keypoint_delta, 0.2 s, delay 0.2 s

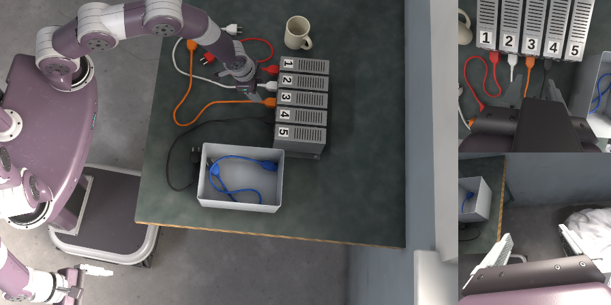R -301 1368 89, 68 73 -6, -2 -7 -100, 94. L 95 1500 705, 35 94 -2, -14 3 -99, 50. Base. Camera 1675, 0 95 32, 100 0 0

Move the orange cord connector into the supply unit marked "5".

R500500500501500500501500500 L513542520503498498498501498 B500500500
